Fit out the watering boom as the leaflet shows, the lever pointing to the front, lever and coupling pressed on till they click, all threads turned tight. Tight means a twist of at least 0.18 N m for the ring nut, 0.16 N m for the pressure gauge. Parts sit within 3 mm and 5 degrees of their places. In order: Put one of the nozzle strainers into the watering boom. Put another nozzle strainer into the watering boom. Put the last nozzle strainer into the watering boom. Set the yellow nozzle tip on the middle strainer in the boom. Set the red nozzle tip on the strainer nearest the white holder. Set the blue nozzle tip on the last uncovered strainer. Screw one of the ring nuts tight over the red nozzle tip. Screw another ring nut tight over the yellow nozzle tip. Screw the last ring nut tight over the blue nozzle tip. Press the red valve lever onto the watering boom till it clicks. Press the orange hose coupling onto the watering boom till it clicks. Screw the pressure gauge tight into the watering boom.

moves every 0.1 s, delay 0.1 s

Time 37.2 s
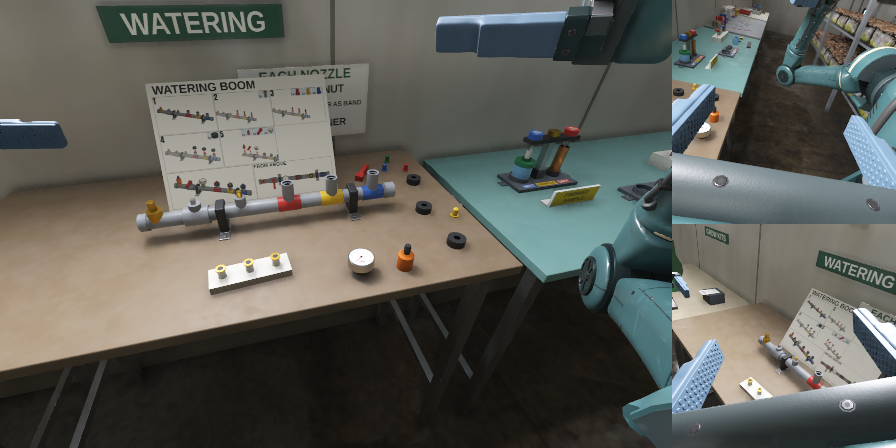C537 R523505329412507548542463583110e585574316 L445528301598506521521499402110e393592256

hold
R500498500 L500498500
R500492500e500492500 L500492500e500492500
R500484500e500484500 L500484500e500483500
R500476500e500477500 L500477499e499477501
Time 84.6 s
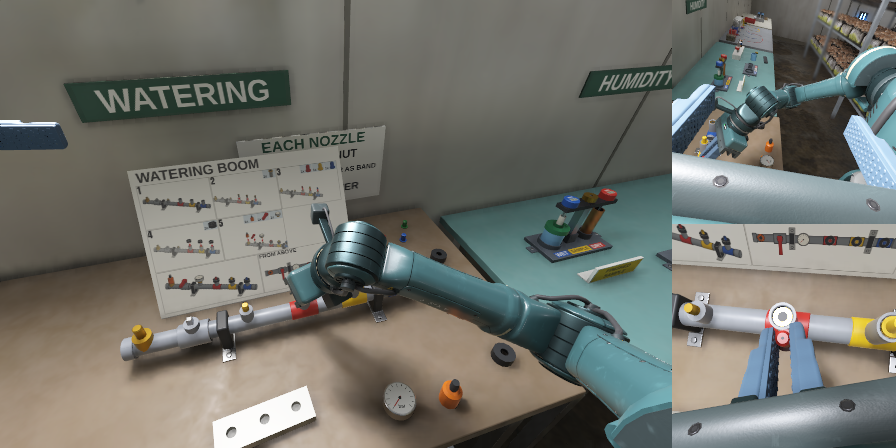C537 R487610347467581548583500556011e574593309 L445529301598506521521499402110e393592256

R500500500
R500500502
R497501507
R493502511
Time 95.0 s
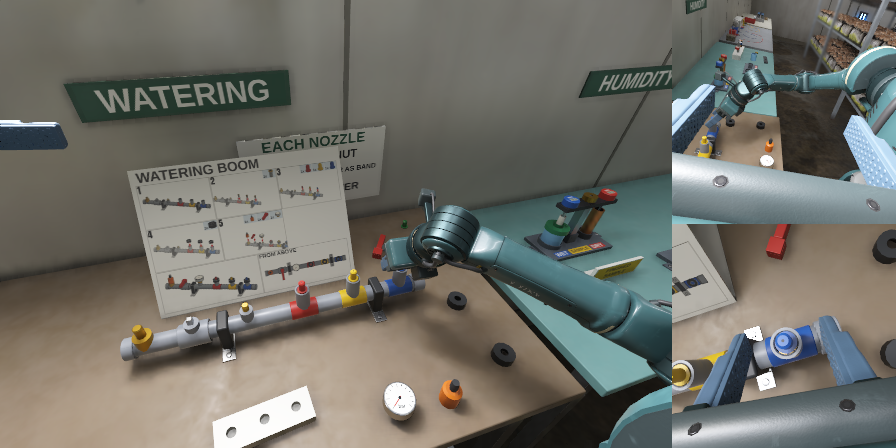C537 R531614367489581558598500518058e600585298 L445529301598506521521499402110e393592256

R501485494500499499500
R504480490499495496500
R509483488497488491500
R516488485495481487500
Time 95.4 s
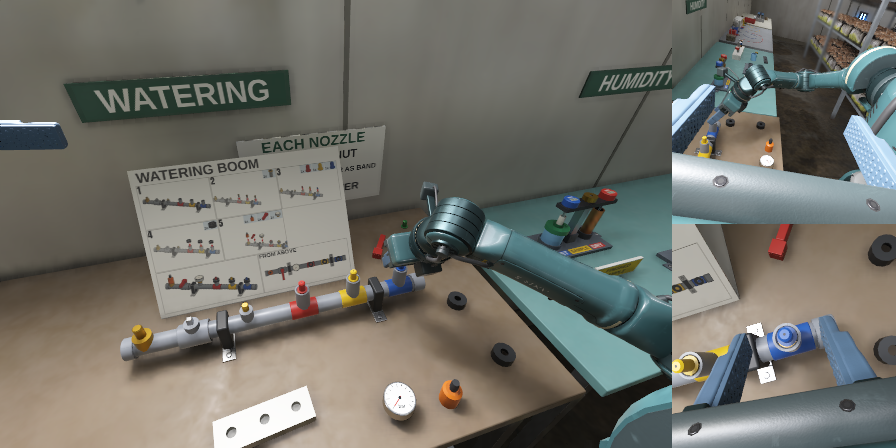C537 R532608364490582556597496523058e603581299 L445529301598506521521499402110e393592256

R523493482494475483500
R531497478493470481500
R536501475491465480500
R539506473490461480500
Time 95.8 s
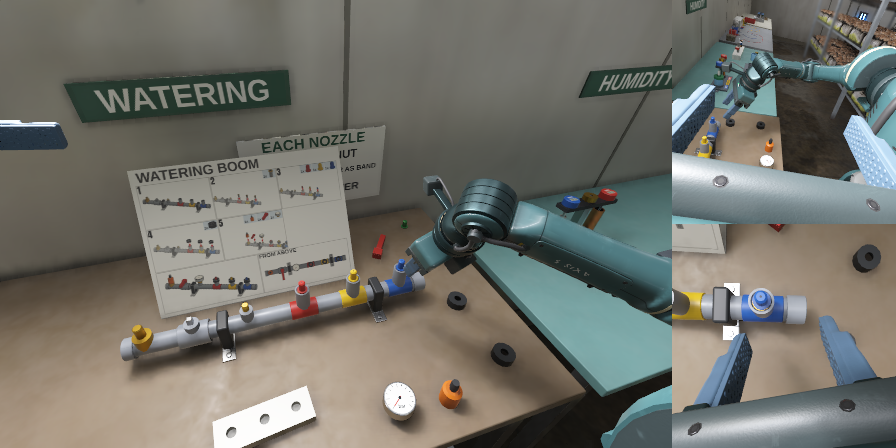C537 R541605357491588547582480553058e610573296 L445529301598506521521499402110e393592256

R539511473490459481500
R538515474490458483500
R537519475489457485500
R535523476489457487500
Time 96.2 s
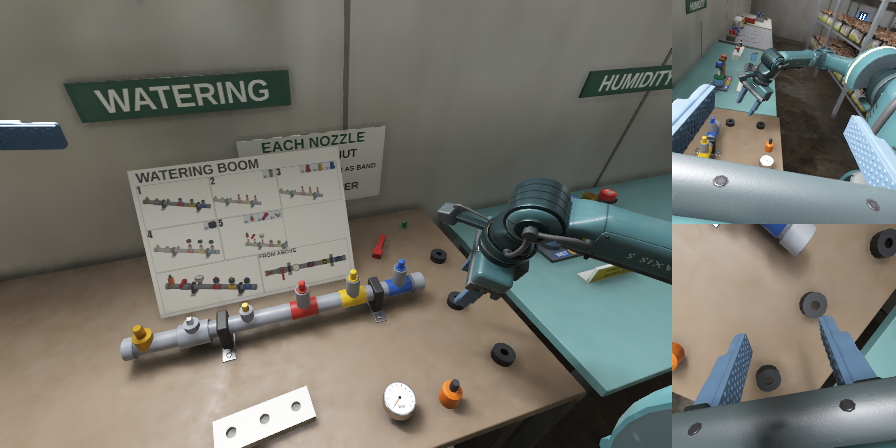C537 R559610344495596527524474594058e623555284 L445529301598506521521499402110e393592256

R533526477488457489500
R528527480489460492500
R524527483490463494500
R518525487491469496500
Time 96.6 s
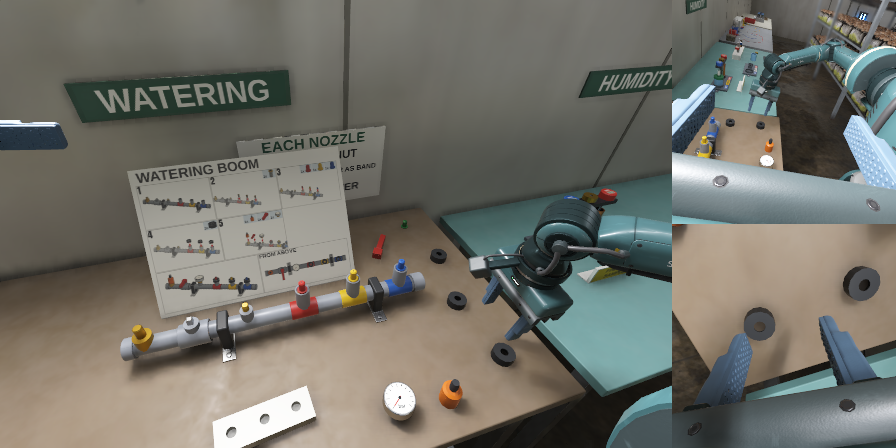C537 R572621336498600509464490593058e625549279 L445529301598506521521499402110e393592256

R510522492493475497500
R504516495495483499500
R502508498498492499500
hold
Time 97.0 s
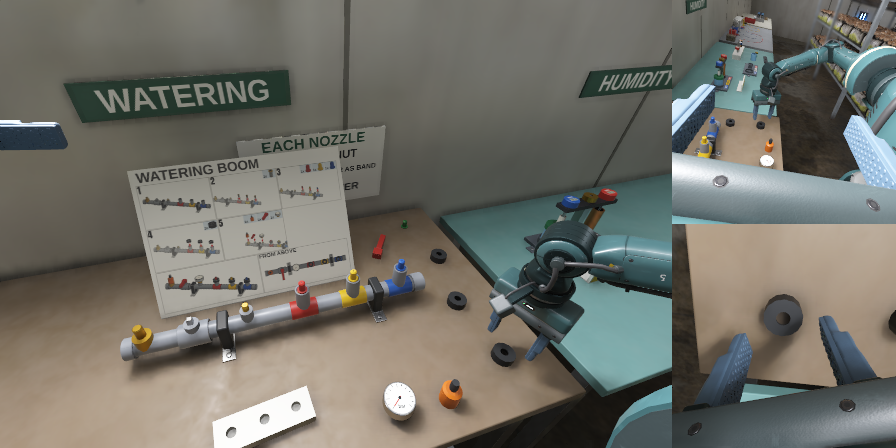C537 R576629332500600500436500577058e625551280 L445529301598506521521499402110e393592256

R500499500500500500500
hold
hold
R499507501
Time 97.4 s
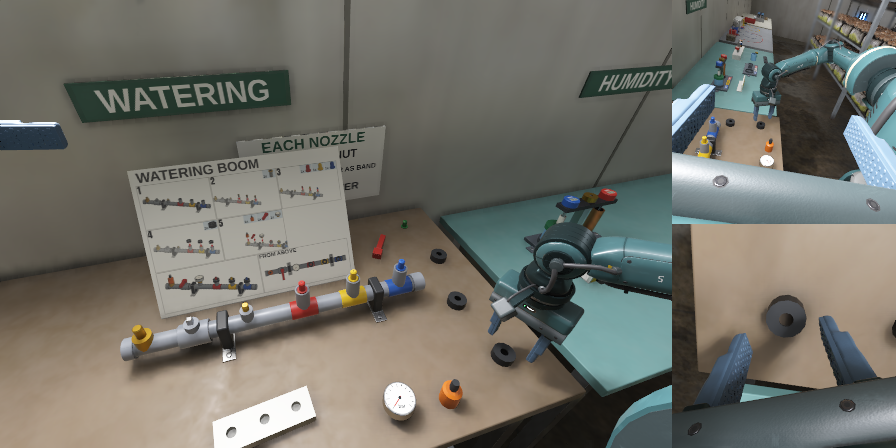C537 R576629332500600500436500577058e625551280 L445529301598506521521499402110e393592256

R498514501
R498518500
R499517500
R499516499
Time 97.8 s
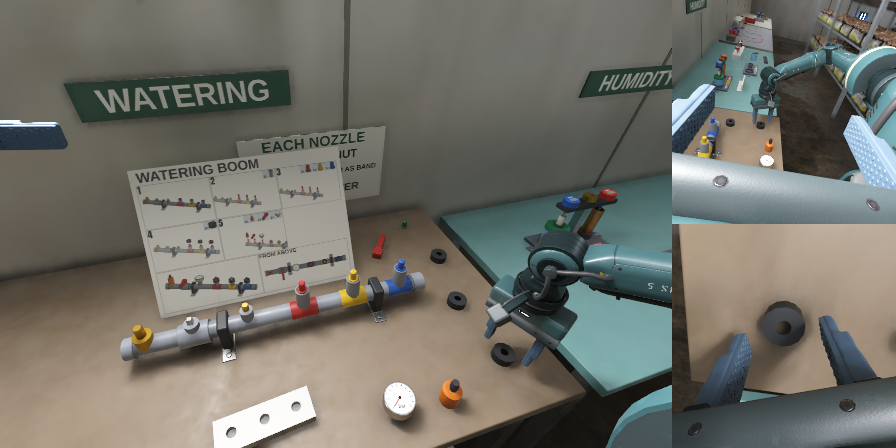C537 R575633333500600500436500577058e624554281 L445529301598506521521499402110e393592256

R500513500
R500508500
hold
hold
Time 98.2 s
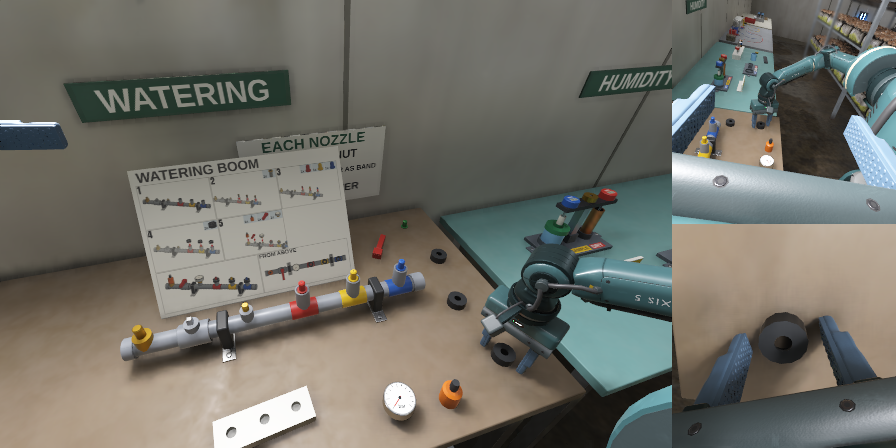C537 R575639333500600500436500577058e623557282 L445529301598506521521499402110e393592256

hold
R500500500500500500475
hold
hold
hold
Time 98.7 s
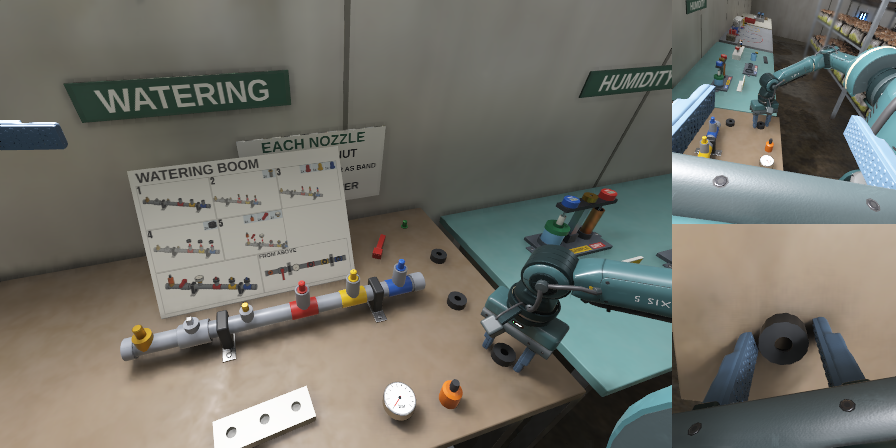C537 R575639333500600500436500577039e623557282 L445529301598506521521499402110e393592256

hold
hold
R498493500500498500500
R495482500500494500495
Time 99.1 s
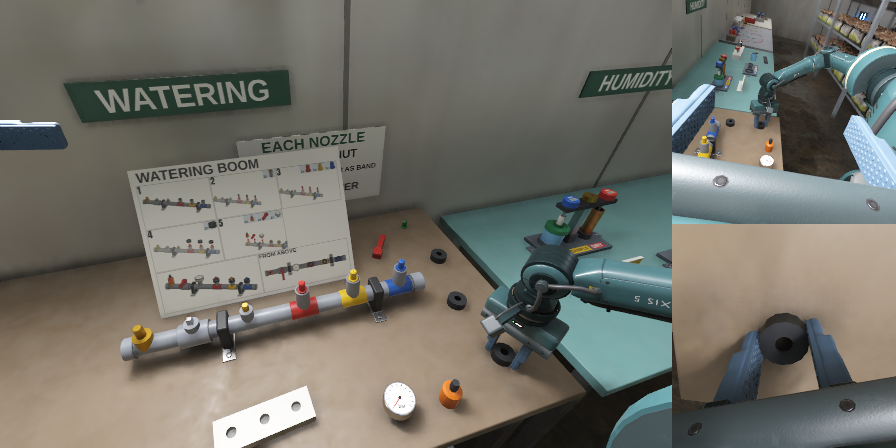C537 R575638332500600500435500576037e623557282 L445529301598506521521499402110e393592256

R488473500500489500500
R477471499500485500500
R468472498500482500500
R464474498500481500500
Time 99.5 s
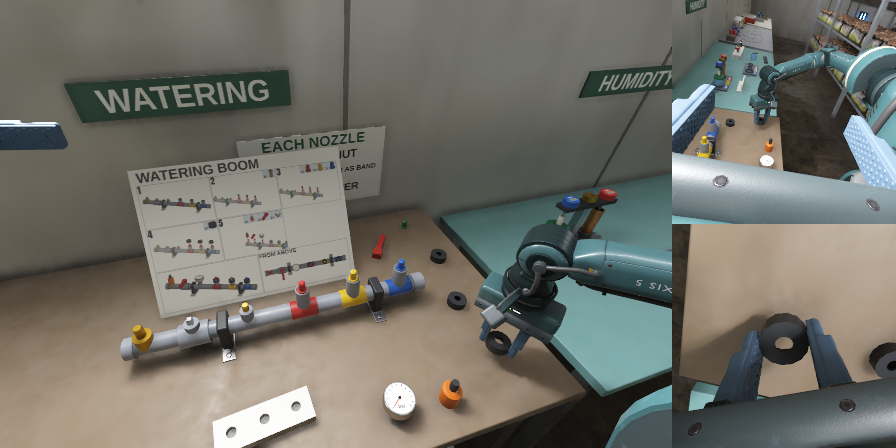C537 R566627332500600500421500562037e622558284 L445529301598506521521499402110e393592256

R463476498500481500500
R462478498500480500500
R461480498500480500500
R460481500499481500500
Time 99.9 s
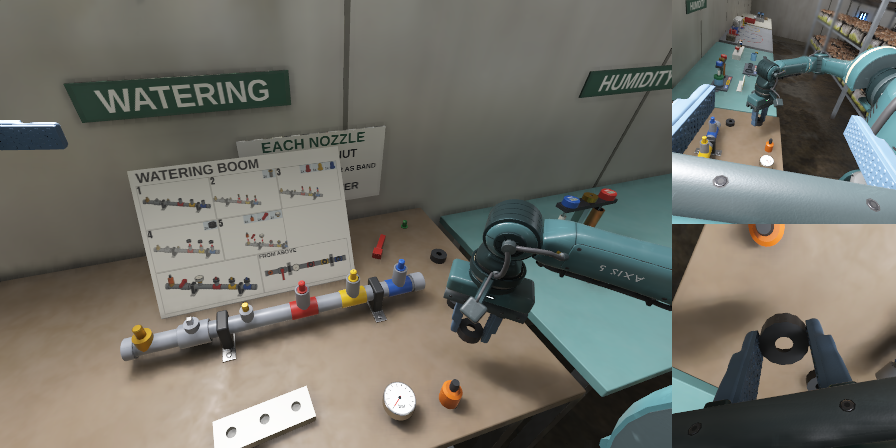C537 R551617331500600500407500537037e615567292 L445529301598506521521499402110e393592256

R460483502499481500500
R460484504500481500500
R460485506500481501500e467504531
R459487508500481501500e468493532
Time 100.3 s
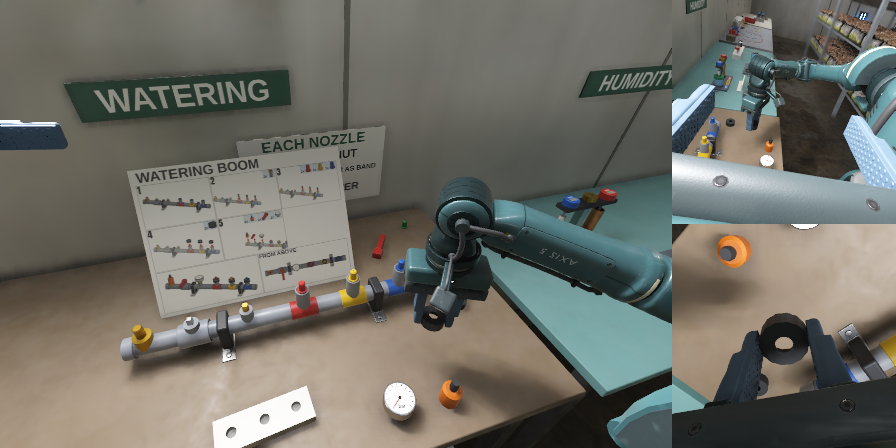C537 R536611332500600500401500513037e605573302 L445529301598506521521499402110e393592256

R459488511500481500500e468486532
R459490512500481500500e467484529
R460491514500481500500e467482526
R461493516501481501500e466486522
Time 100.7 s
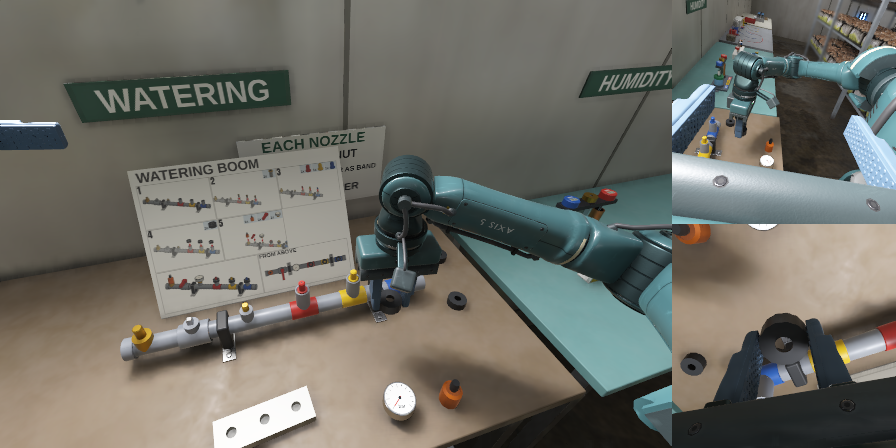C537 R517606337501600499402501482037e587567318 L445529301598506521521500402110e393592256

R461494517501481501500
R461495518500480500500
R460496519500480500500
R461497520500481500500
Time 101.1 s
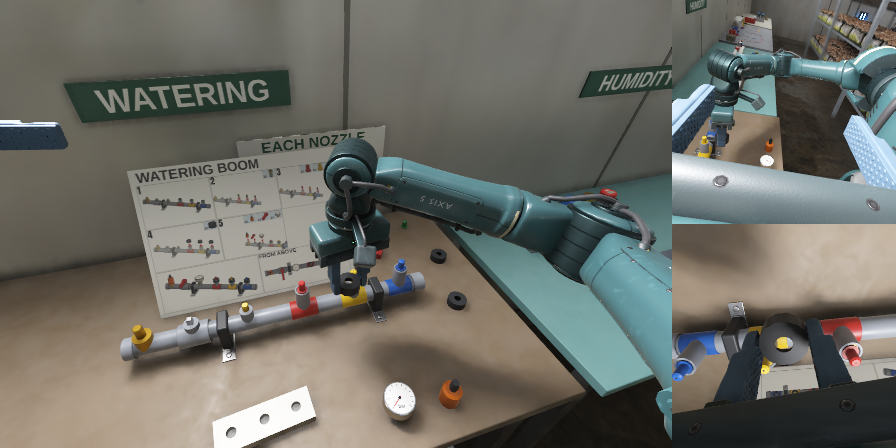C537 R500603345500600499411500454037e570564325 L445529301598506521521499402110e393592256

R462499519501481500500
R462501519501481500500
R466505516501483501500
R475511511500486501500
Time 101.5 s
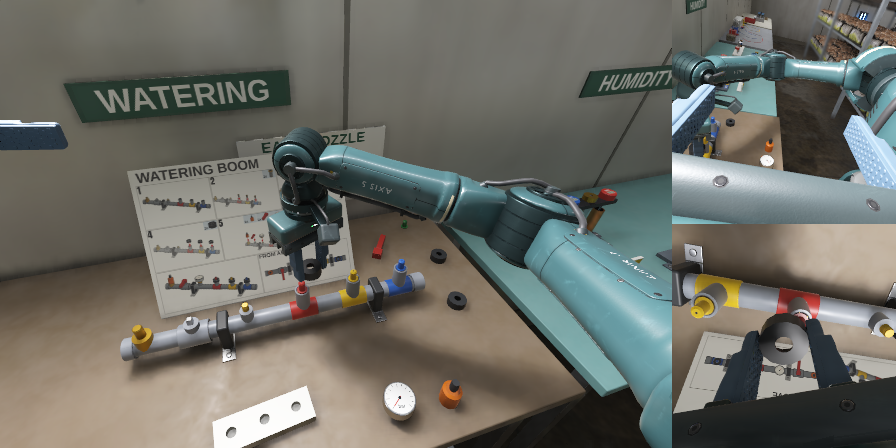C537 R484604352500600500426500432037e554561328 L445529301598506521521499402110e393592256

R486511506500490500500
R494507502
hold
R501500500
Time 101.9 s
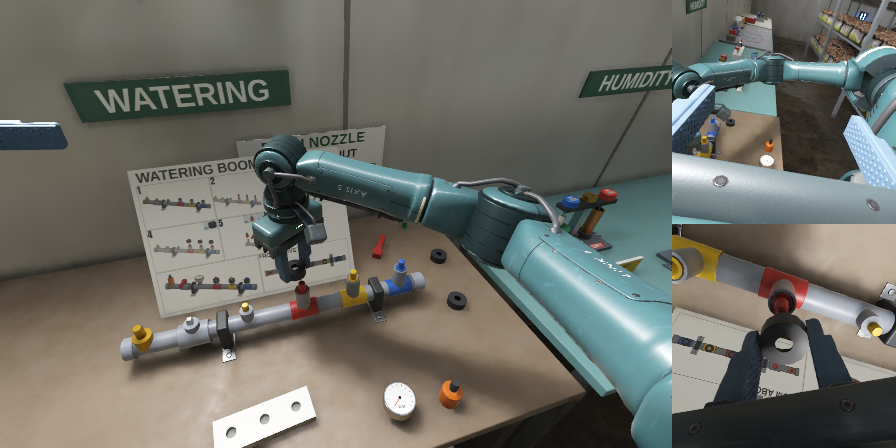C537 R480607354501600500433500426037e549562327 L445529301598506521521499402110e393592256

hold
hold
R503500496
R506501493
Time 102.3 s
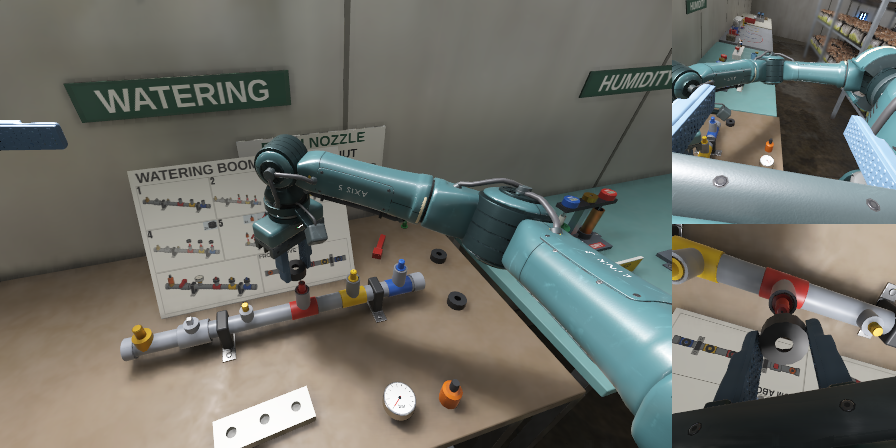C537 R481607353500600500433500426037e550562327 L445529301598506521521499402110e393592256

R507503493
R506504494
R503506497
R501507499
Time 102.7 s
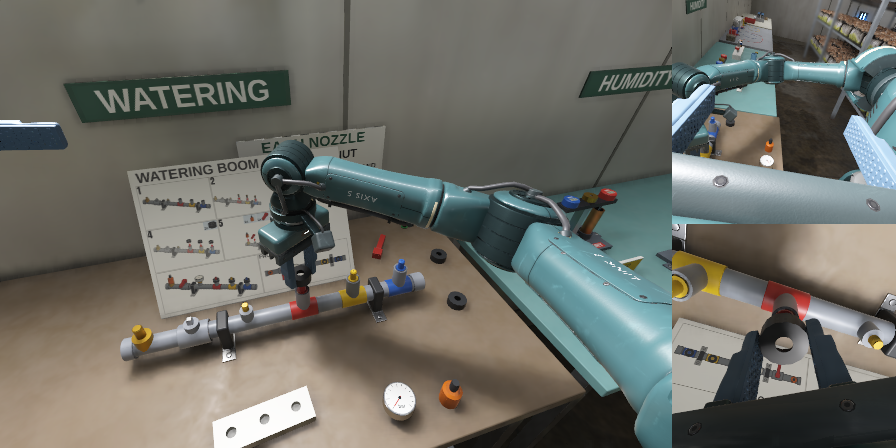C537 R483609351500600500433500426037e553563327 L445529301598506521521499402110e393592256

R500510500
R500512500
R500513500
R500512500
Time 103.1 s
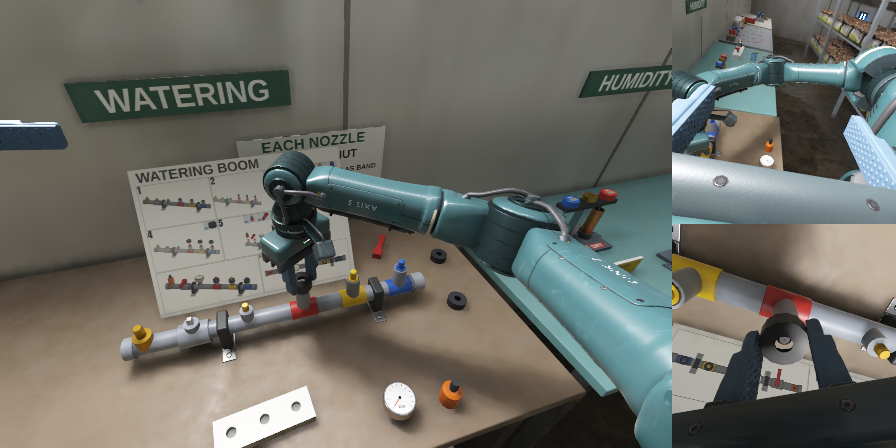C537 R483613351501600500432500426037e553565327 L445529301598506521521499402110e393592256

R500511500
R500509500
R500506500
R500503500501504500500
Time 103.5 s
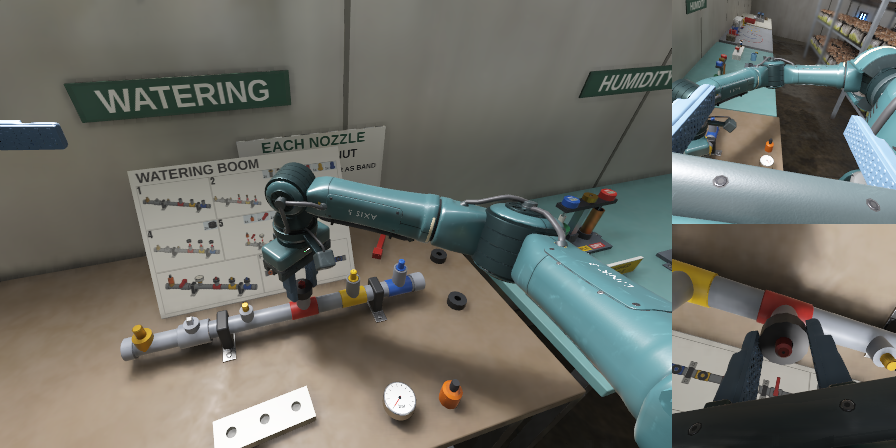C537 R483616351500600500433500426037e554567326 L445529301598506521521500402110e393592256

R500503500500523500500
R500503500500544500500
R500503500501556500500e499510497
R500503500501558500500
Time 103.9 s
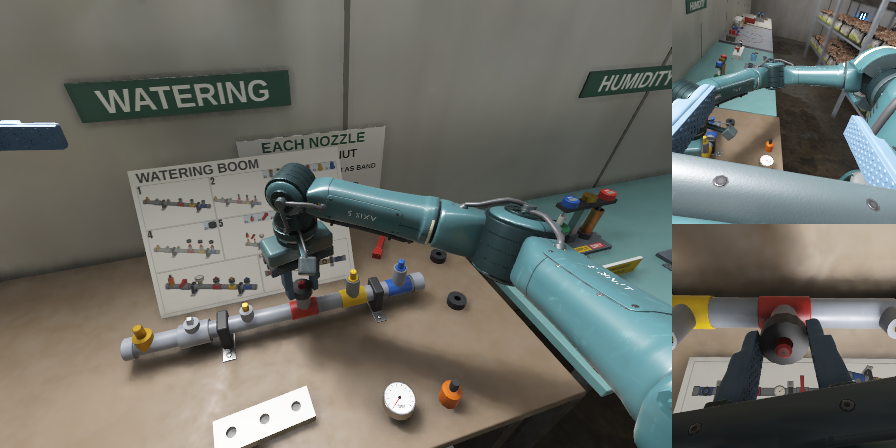C537 R483616351500600500409500460037e553568326 L445529301598506521521500402110e393592256

R500503500500559500500
R500503500500559500500
R500503500500558500500e498513495
R500503500500558500500
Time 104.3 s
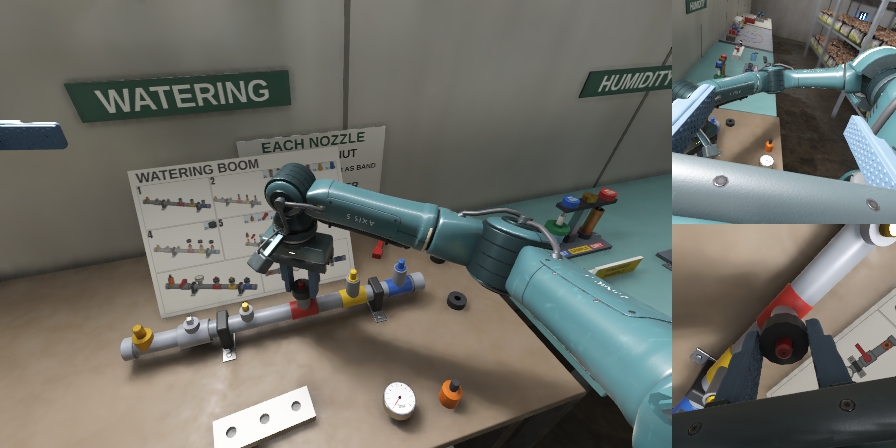C537 R483616351500600500409500541037e553571325 L445529301598506521521500402110e393592256

R500503500501558500500
R500503500501559500500
R500503500501559500500
R500503500501558501500e500505498
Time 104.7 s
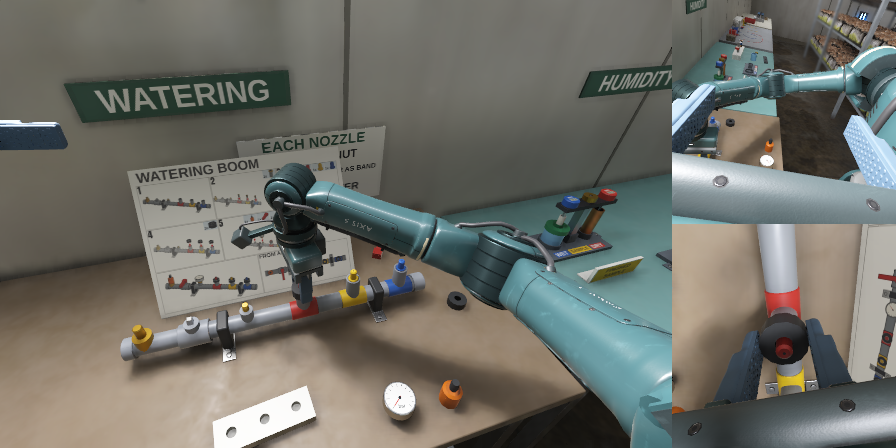C537 R483617351500600499479501598037e551576323 L445529301598506521521500402110e393592256

R500503500501558501500
R500503500501559500500e501502499
R500503500501559500500e501500500
R500503500501558500500
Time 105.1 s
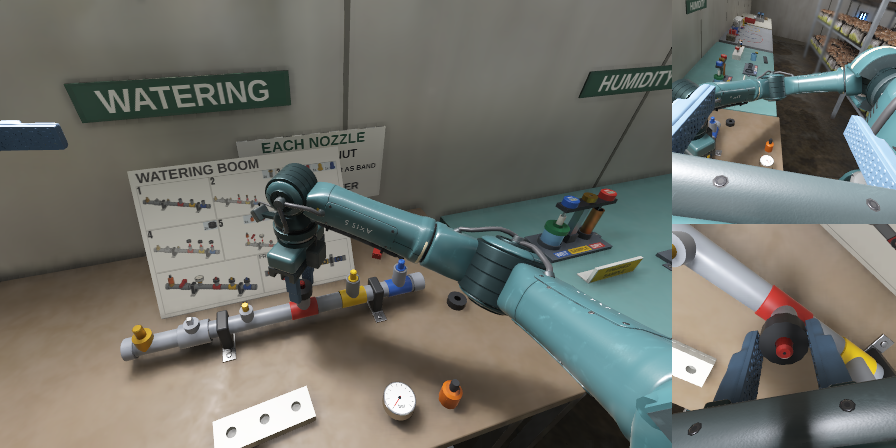C537 R483617351499600500550501587037e551577323 L445529301598506521521500402110e393592256

R500503500501558500500e501500500
R500503500500559500500
R500503500500559500500e500500500
R500503500500559499500
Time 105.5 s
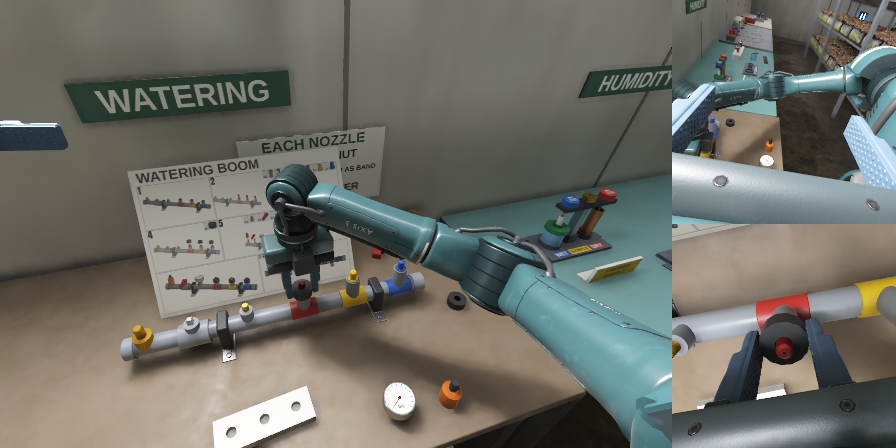C537 R483617351499600500598501522037e551577323 L445529301598506521521500402110e393592256

R500503500500559500500e499502500
R500503500500559500500e501499501
R500503500500559500500
R500503500500559500500e500499500
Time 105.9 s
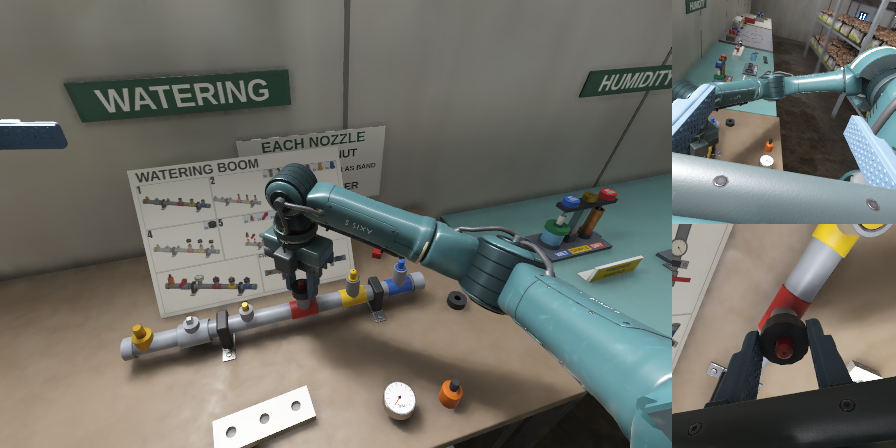C537 R483617351500600500575500434037e551577323 L445528301598506521521500402110e393592256

R500503500500558500500
R500502500500555500500
R500502500500536500500
hold
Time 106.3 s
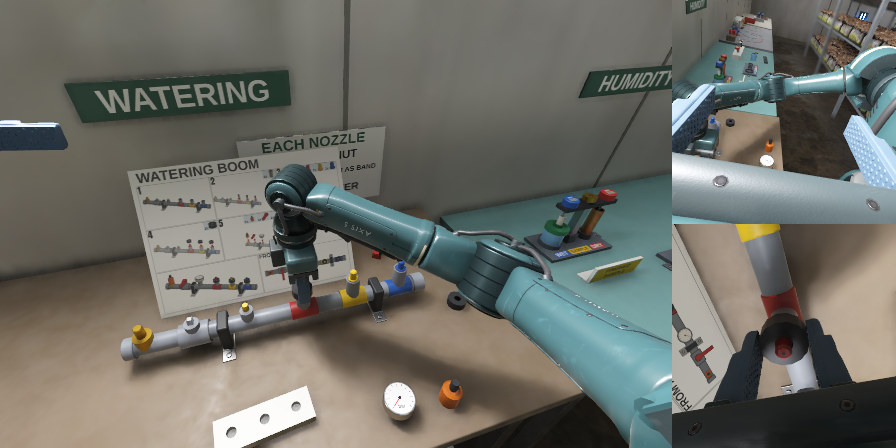C537 R483617351500600500517500401037e550578322 L445529301598506521521500402110e393592256

hold
hold
R500502500500500500510
hold
hold
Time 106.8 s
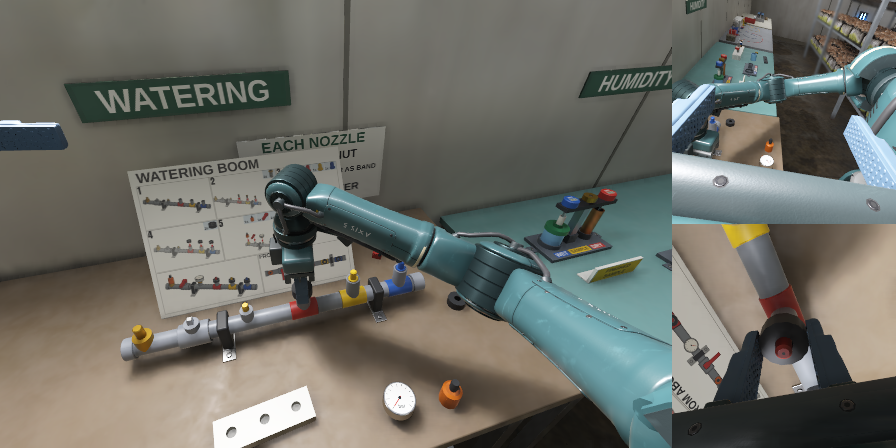C537 R483617351500600500512500401040e550579322 L445529301598506521521500402110e393592256

hold
R500500500500488500500
R500500500500466500500
R500500500500449500500
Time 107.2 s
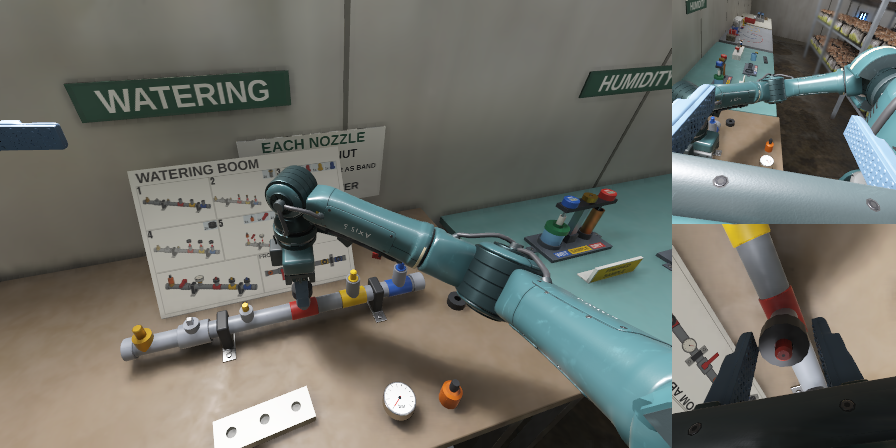C537 R483618351500600500518500402047e550578322 L445529301598506521521499402110e393592256

R500499500500443500500
R500500500500442500500
R499500500500442500500
R500500500500442500500
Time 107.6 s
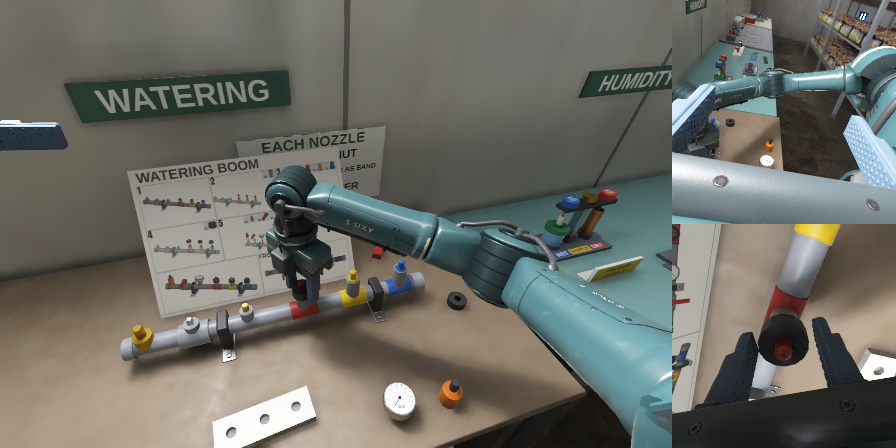C537 R483618351500600500587500451047e552573324 L445529301598506521521500402110e393592256

R500499500500443500500
R501499500499443500500
R500500500499442499500
R500500500500442499500
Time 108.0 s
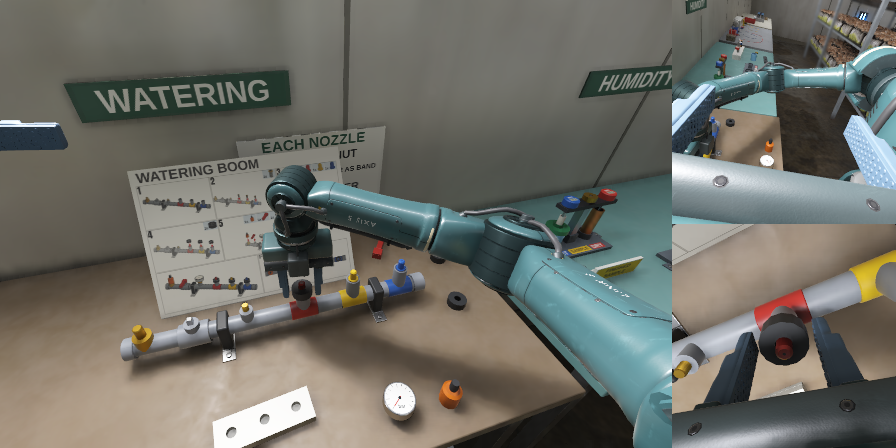C537 R483617351500600500595500532047e553569325 L445529301598506521521499402110e393592256

R499500500500442500500
R500500500500442500500
R501500500499442500500
R500500500499442500500
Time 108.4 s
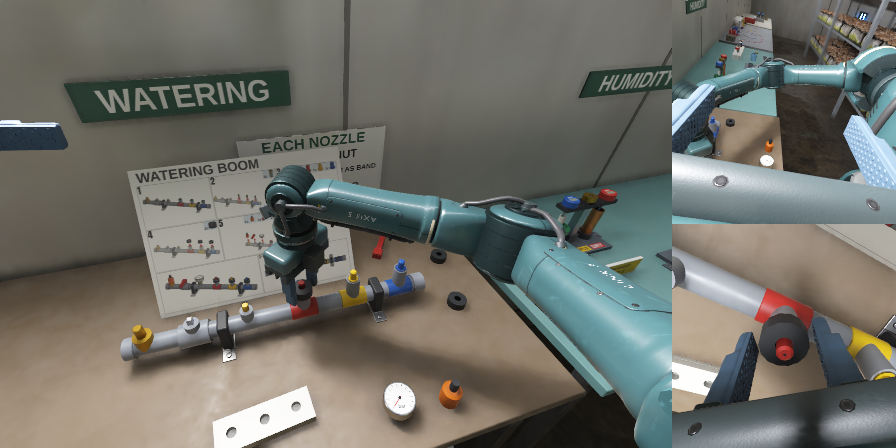C537 R483617351500600500549500587047e554567326 L445529301598506521521499402110e393592256

R500500501500442500500
R500500500500442500500
R501499500499443500500
R500499500499442500500
